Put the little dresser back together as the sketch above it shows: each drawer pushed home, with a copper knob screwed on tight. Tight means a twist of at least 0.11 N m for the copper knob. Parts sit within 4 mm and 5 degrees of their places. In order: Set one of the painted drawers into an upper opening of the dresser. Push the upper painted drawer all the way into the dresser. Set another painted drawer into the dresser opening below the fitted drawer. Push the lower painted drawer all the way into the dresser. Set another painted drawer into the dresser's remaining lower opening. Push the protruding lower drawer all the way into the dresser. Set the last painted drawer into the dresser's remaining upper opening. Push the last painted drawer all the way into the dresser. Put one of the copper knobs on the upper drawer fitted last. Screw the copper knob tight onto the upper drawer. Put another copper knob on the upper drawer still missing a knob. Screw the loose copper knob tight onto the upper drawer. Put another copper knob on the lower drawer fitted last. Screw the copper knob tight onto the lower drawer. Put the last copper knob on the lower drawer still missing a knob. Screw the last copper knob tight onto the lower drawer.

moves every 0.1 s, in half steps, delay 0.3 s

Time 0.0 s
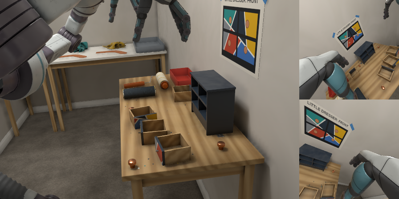C522 R505529448500600500599500484119t521486652i530630654m506630655e445507346 L470525565500600501401500515119t521514652i530370654m506370654e382552618

hold
B499498501
B495494505
B490488511
B485482516
B481476520
B478471524
B475467528
B473464530
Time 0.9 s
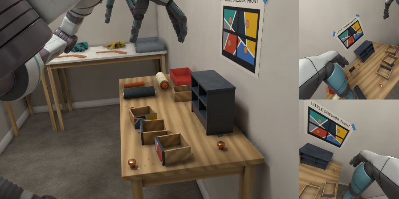C522 R501529449500600500599500487119t521486652i530630654m506630655e444507345 L463526565500600500401500512119t521514652i530370654m506370654e373552615

B472462532
B472462532
B472463532
B473464530
B475467528
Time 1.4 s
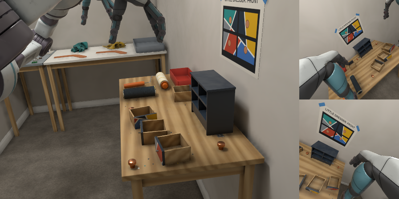C522 R485529451500600500600500497119t521486652i530630654m506630655e439507342 L435526562500600500400500502119t521514652i530370654m506370654e341552603

B478471525
B481476521
B485481516
B490487511
B495493506
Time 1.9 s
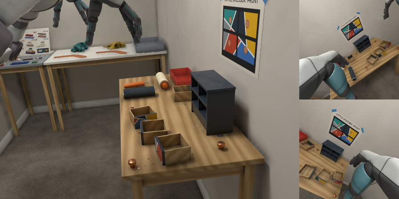C522 R468528450500600500600500507119t521486652i530630654m506630655e434507338 L406525556500600501400500492119t521514652i530370654m506370654e309552587

hold
hold
hold
hold
hold
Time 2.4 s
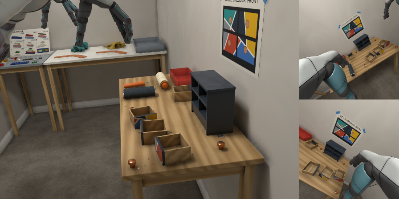C522 R462528450500600501599500511119t521486652i530630654m506630655e432507336 L397525553500600501401500488119t521514652i530370654m506370654e299552581

hold
hold
hold
hold
hold
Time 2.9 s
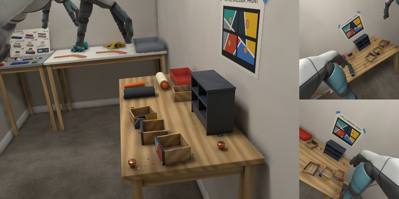C522 R462529450500600500599500511119t521486652i530630654m506630655e432507336 L397525554500600501401500488119t521514652i530370654m506370654e299552581

L500500500
hold
L501502503
L501504503500502500500
L501504503
L501506506
L501506506500502500500
L501506506
L501508506500502500500
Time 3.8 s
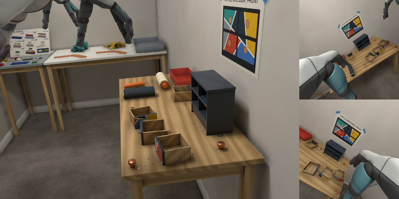C522 R462529450500600500599500511119t521486652i530630654m506630655e432507336 L398526554500600500401500489119t521514652i530370654m506370654e298552581

L503510507500502500500e499506502
L503510507500502500500e501510503
L502510508500504500500
L502510508
L502512508500504500500
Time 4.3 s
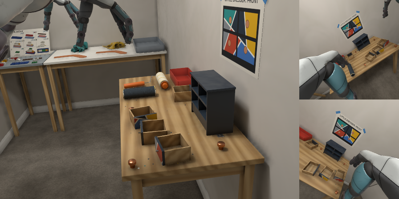C522 R462529450500600500599500511119t521486652i530630654m506630655e432507336 L398528556500600500400500490119t521514652i530370654m506370654e297553581

L503514509e494508501
L503516509500504500500e494512501
L505516510500504500500e494512501
L505518510500504500500e494510501
L505520510498504499500e494512501
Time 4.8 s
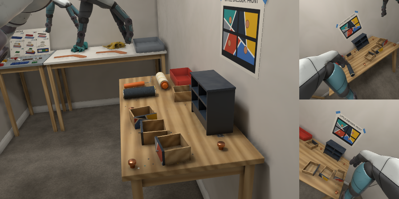C522 R462529450500600500599500511119t521486652i530630654m506630655e432507336 L399531558500600500400500494119t521514652i530370654m506370654e295555581

L505520510498506499500e494514501
Re501502498 L504522512498506499500e496516499
L507522512500506500500e494516498
L507524512498506499500e497516498
Re502504501 L508526510498506499500e498520499
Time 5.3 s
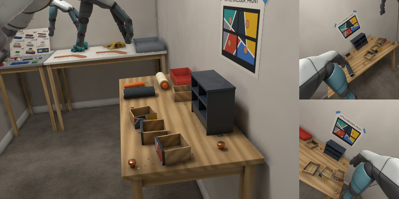C522 R462529450500600500599500511119t521486652i530630654m506630655e432508336 L400536561500600500400500498119t521514652i530370654m506370654e294559581

L510526511498506499500e501522498
L511526509498508499500e501520498
L512532508498508499500e494522498
L513532506498508496500e499522497
L513534506497508498500e504526498
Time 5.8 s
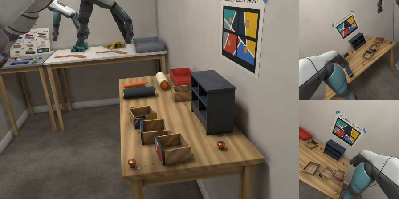C522 R462528450500600500599500511119t521486652i530630654m506630655e433508337 L402542564501600499400501504119t521514652i530370654m506370654e293563580

L516532505497510498500e501524498
L517534504498510496500e504524498
L518536502498510496500e504528498
L522534500498510496500e508528498
L523538498497510498500e508526498
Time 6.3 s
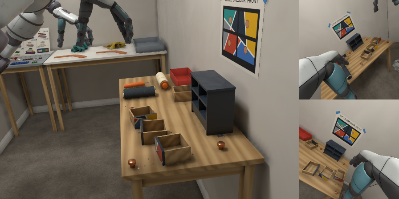C522 R462528450500600500599500511119t521486652i530630654m506630655e433508336 L405550565502600496401502512119t521514652i530370654m506370654e293569580

L525538495498512496500e511526498
L526538493498512496500e514530497
L528538490498512496500e518528498
L529538488498512496500e521530497
L531538485496514495500e521530497
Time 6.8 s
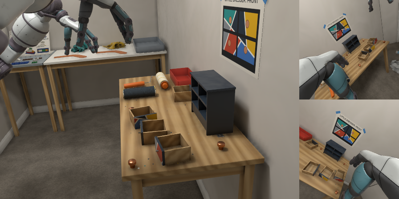C522 R462529450500600500599500511119t521486652i530630654m506630655e433508337 L411560565504600494402505521119t521514652i530370654m506370654e296576580

L533536483497514493500e519530496
L535536480497514493500e524528496
L537534476499514494500e527528496
L539534473499514494500e531524496
L539534470499516494500e529526495
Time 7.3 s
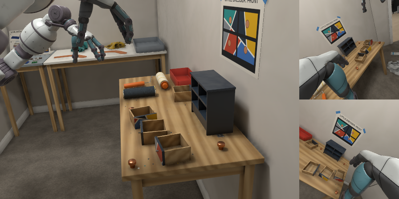C522 R462529450500600500599500511119t521486652i530630654m506630655e433508337 L419570561507599491406510533119t521514652i530370654m506370654e301583579

L541534467497516493500e532526495
L542530465498516492500e535526494
L541528462500516493500e537522495
L542526461500516493500e538522494
L545524457500516493500e539518495
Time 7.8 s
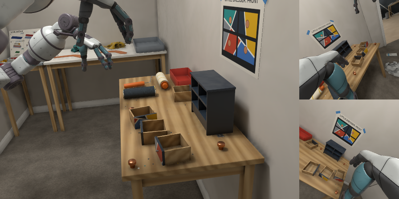C522 R462529450500600500599500511119t521486652i530630654m506630655e433508337 L429579554510599488412514545119t521514652i530370654m506370654e308589578

L544524455500516493500e539514495
L543524452501518491500e540516493
L542520451501518491500
L543518449503516492500e542508494
L541516448503516492500e542504494
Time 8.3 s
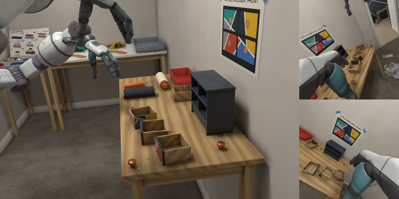C522 R462529450500600500599500511119t521486652i530630654m506630655e433508337 L441586543514598487421519558119t521514652i530370654m506370654e318593577

L541514448503518492500e542504494
L539514447503518492500e542500494
L538512449503516492500e539498495
L537510448503516492500e540498493
L535510446504516491500e540496493
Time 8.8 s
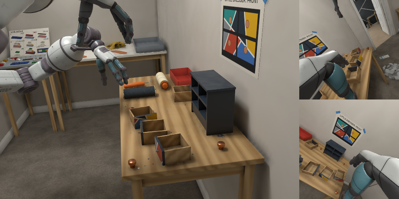C522 R462529450500600500599500511119t521486652i530630654m506630655e433508337 L452590529518597487432522570119t521514652i530370654m506370654e330595575

L533508445505516492500e540492493
L531508446505516492500e540488493
L529506448505516492500e538486494
L527506451505514492500e535486494
L526504453505514492500e535484494
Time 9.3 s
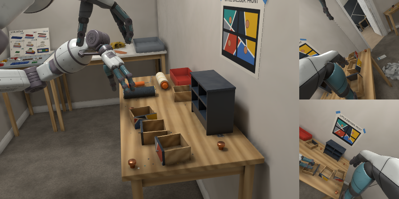C522 R462529450500600500599500511119t521486652i530630654m506630655e433508337 L462593515522597488445523580119t521514652i530370654m506370654e341594573

L525504454506514494500e535482494
L524504456506514494500e535480494
L523504458507514493500e533480493
L522504459507512493500e530480494
L519502460507512493500e530478494
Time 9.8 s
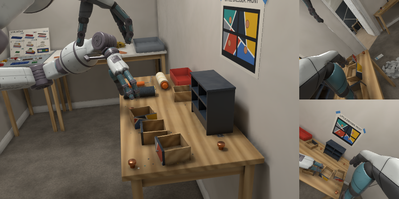C522 R462529450500600500599500511119t521486652i530630654m506630655e433508337 L469595502527596490458521588119t521514652i530370654m506370654e351590572

L517504463507512493500e528478494
L517504466506512494500e525478495
L515502469506510494500e525476495
L514502471506510494500e522476495
L513502473508510495500e523478494
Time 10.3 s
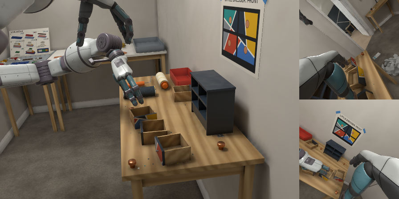C522 R462529450500600500599500511119t521486652i530630654m506630655e433508337 L475596492532595493470517594119t521514652i530370654m506370654e360584570

L512502474508510495500e520478494
L511504476508508495500e517478497
L510502480506508494500e518478495
L509502482506508494500e515480495
L508502484505506496500e515480495
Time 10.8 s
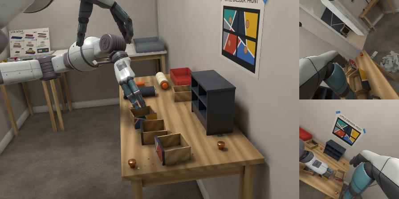C522 R462529450500600500599500511119t521486652i530630654m506630655e433508337 L479597484535594496480512597119t521514652i530370654m506370654e366578568

L507502486507506497500e515478495
L508502488507506497500e512482496
L508502488505506496500e513484494
L505502489504504498500e509486497
L505502492504504498500e509484497
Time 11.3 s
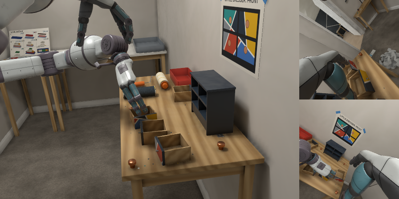C522 R462529450500600500599500511119t521486652i530630654m506630655e433508337 L482597480538592499486506599119t521514652i530370654m506370654e370573567

L504500493504504498500e506484499
L504502493504504498500e507490497
L503500495e507492497
L503500495503502499500e503494499
L502502497503502499500e503492499
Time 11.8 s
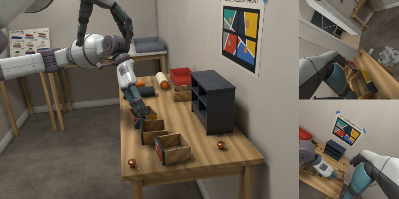C522 R462529450500600500599500511119t521486652i530630654m506630655e433508337 L483598477541591501491502600119t521514652i530370654m506370654e373569566

hold
L500500500501502498500
hold
L500500500
hold
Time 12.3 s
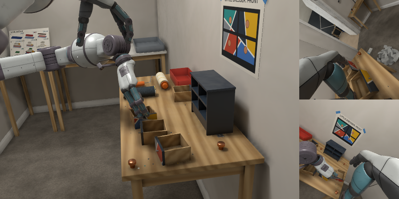C522 R462529450500600500599500511119t521486652i530630654m506630655e433508337 L484598476542591503493500600119t521514652i530370654m506370654e374567566

hold
R502500475 L502482501t500498501i500502501m500503500
R505500448e491504448 L503470499500498500500t500499500i500501500m500501500
R510498416e485510424 L507496497t500491502i500505501m500503500
R512498398e481516409 L509538497t500497501i500502501
R515502390e476524401 L509560501m500503500
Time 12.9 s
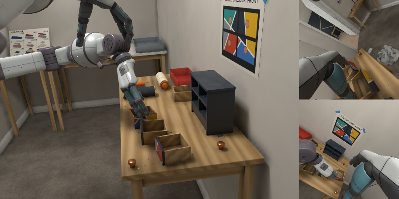C522 R463529448500600500599500511119t521486652i530630654m506630655e433508335 L484596477542591503493500600119t521512652i530372654m506371654e374566566

R514502390e472526403 L506556502
R513500389e469526408 L502542501i500501500
R511498388e465526410 L498528499501500498500
R511498388e459526409 L498514499
R513500389e458528415
